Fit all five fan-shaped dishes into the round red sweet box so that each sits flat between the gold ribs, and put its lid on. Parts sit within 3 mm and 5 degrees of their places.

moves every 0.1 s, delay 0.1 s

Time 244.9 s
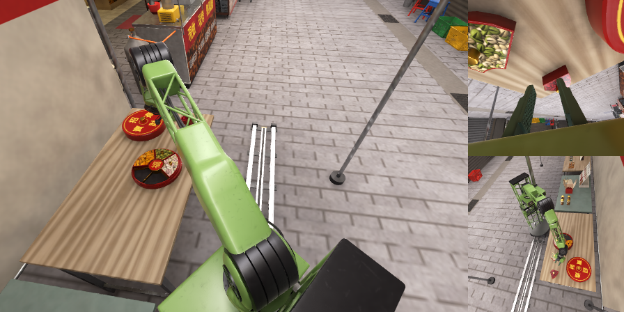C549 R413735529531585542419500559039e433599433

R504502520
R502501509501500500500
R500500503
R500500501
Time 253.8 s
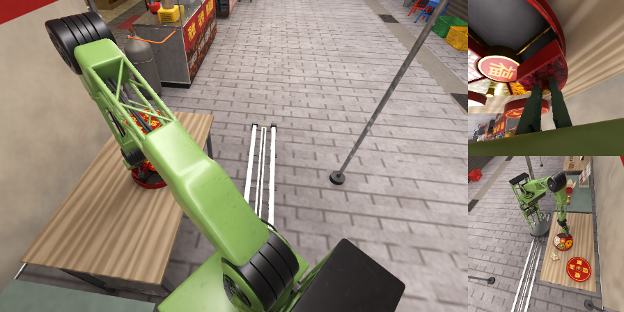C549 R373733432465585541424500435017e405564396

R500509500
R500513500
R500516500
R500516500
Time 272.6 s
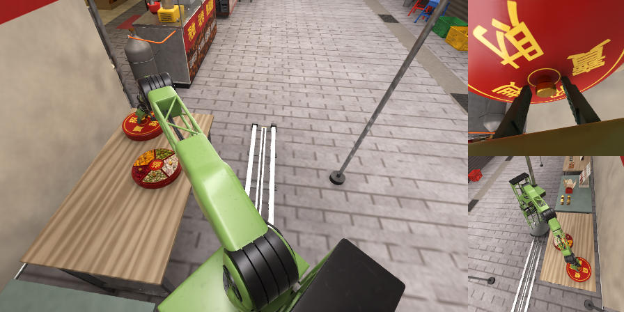C549 R347740533453585523456500410055e426623434

R500500500500500500460
R500500500500500500460
R500500500500500500467
hold
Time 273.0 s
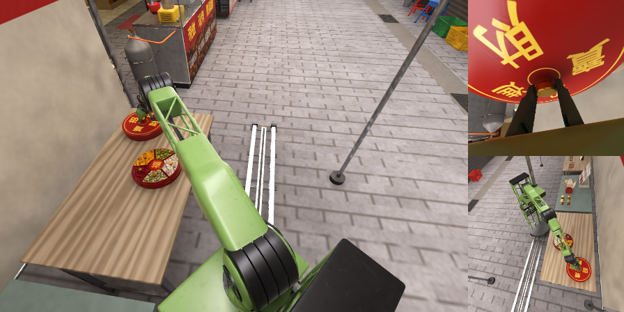C549 R347740533453585523456500410033e427623434

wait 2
R502495496
R504489491
R510480480500499500500
R515474468
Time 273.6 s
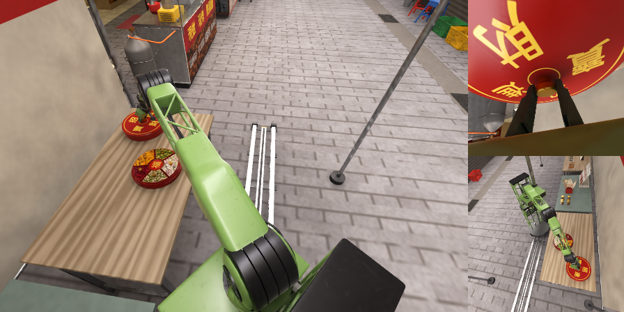C549 R348737530453585523456500410033e427619434

R519470459500499500500
R520471455500498500500
R521477453
R521483453499498500500
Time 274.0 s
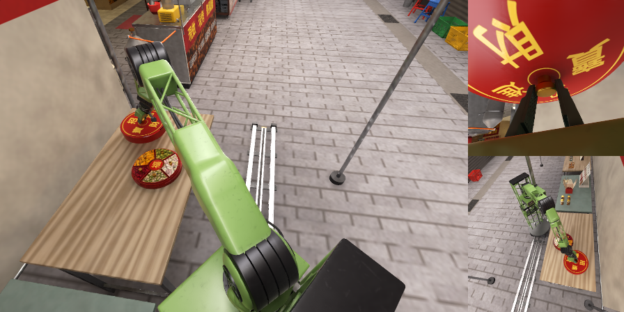C549 R358725511452585523457500410033e429588427

R521490453
R521496453499498500500
R521499453
R521500453500498499500
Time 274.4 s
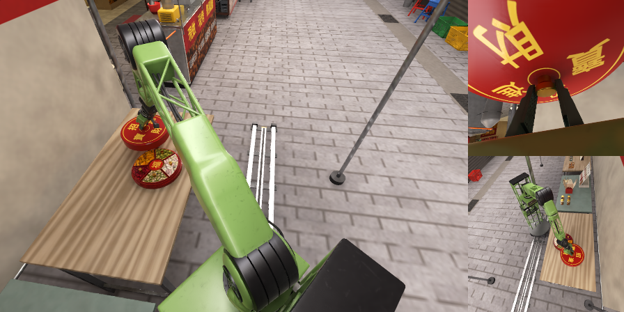C549 R367722491451585521459500409033e431573422

R521500453
R520500453499498500500
R520499454
R521500454500498500500
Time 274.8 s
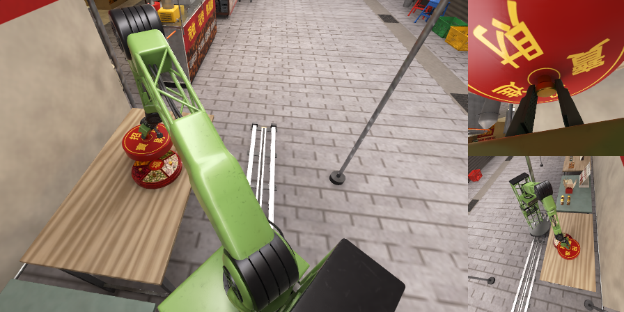C549 R375722471451585520461500408033e432563417

R521500454500498500500
R521500454
R520500457499499500500
R517500461500498500500
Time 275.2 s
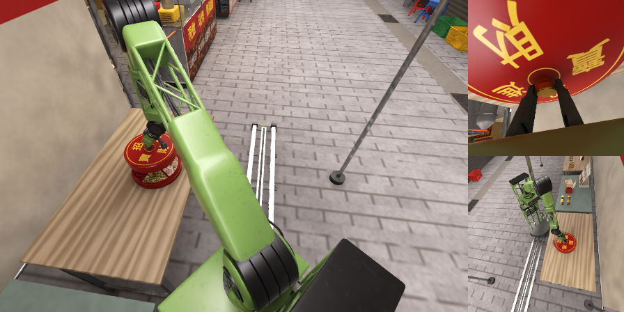C549 R384722452451585520463500407033e433557413

R513500470
R508500480
R504500490
hold
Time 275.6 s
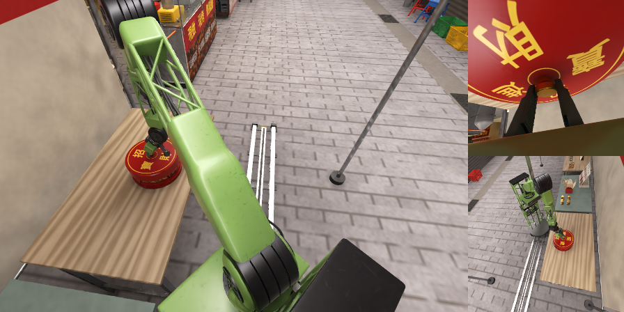C549 R388722443451585519464500407033e432555412

hold
hold
hold
R500501500
R500504500499500500500
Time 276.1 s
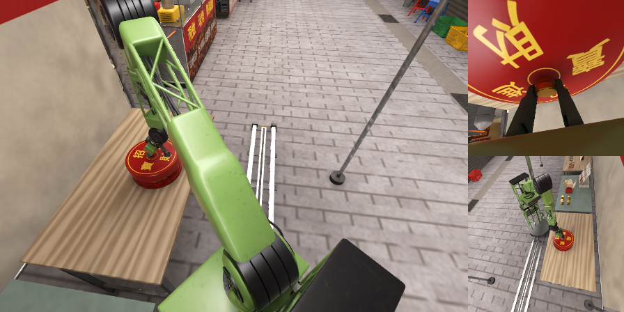C549 R389723443451585519464500407033e432555412

R500509500
R500514500
R500518500
R500518500
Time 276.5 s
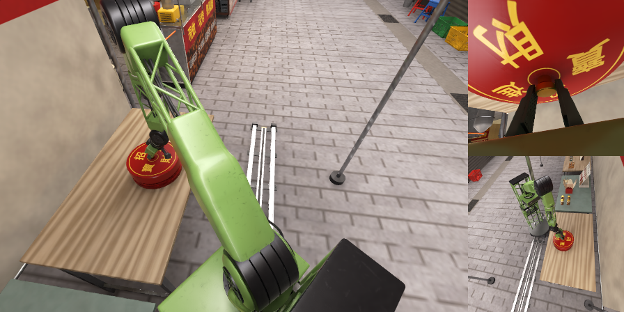C549 R388727443451585518464499407033e431559413

R500514500
R500511500
R500506500
R501503500
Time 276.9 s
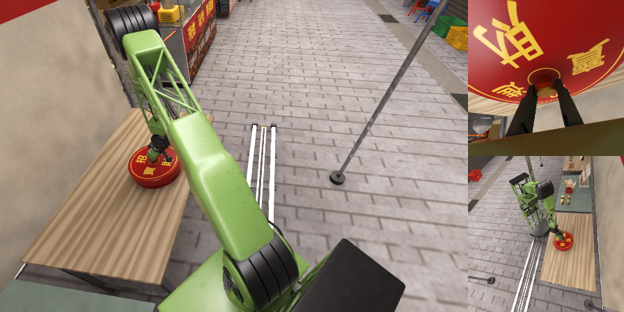C549 R388734443451585518464499407033e429565416

hold
hold
hold
R500500499500500500523
hold
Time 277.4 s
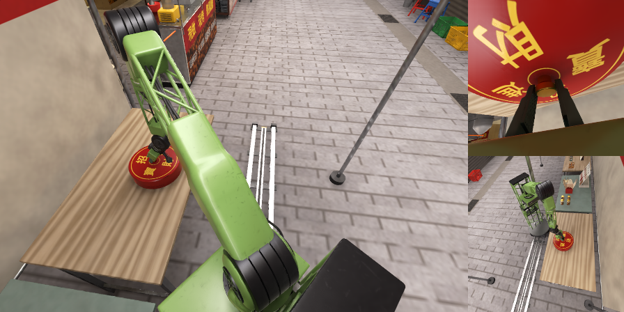C549 R388734443451585518464499407034e429566416

hold
hold
hold
hold
R500498500
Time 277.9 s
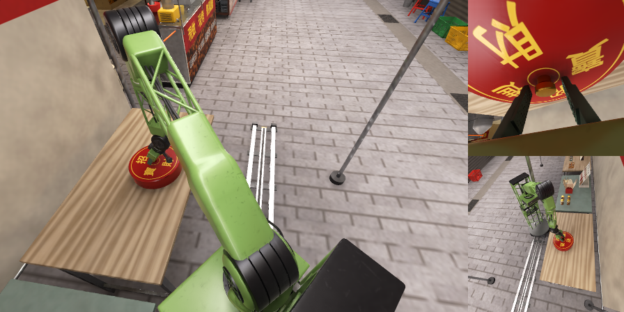C549 R389734443451585518464499407056e429566416

R500495500
R503488499
R508480497
R515473494
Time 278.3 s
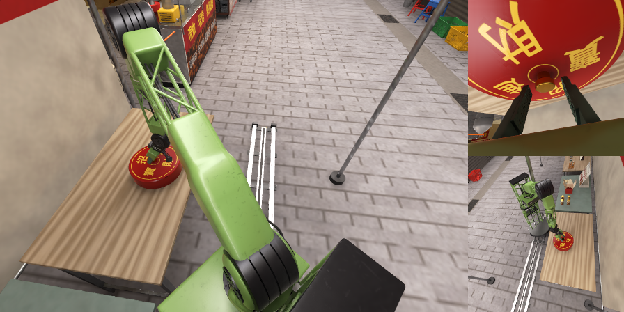C549 R390731443451585518464499407056e430563416

R523470491
R528471490
R529472490
R522478491
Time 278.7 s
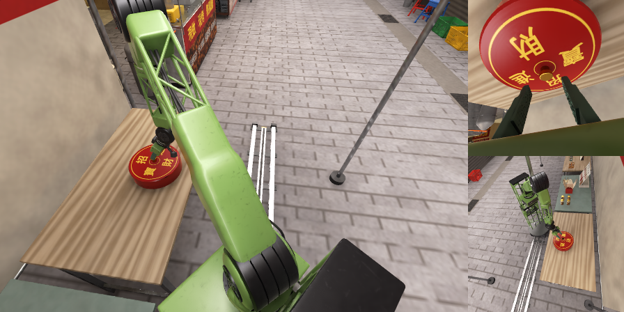C549 R401717438451585518464500407056e440548412

R513486494
R506494497
R502498500
hold
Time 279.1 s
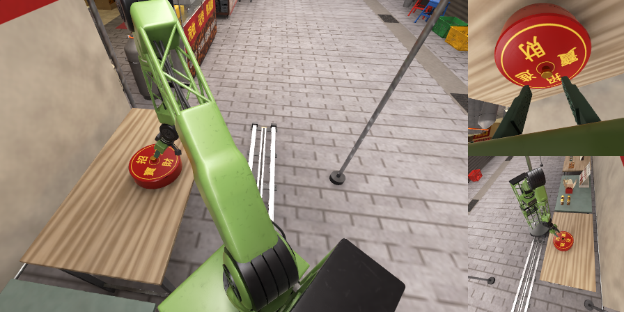C549 R405713437451585518464499407056e444544411

hold
hold
hold
hold
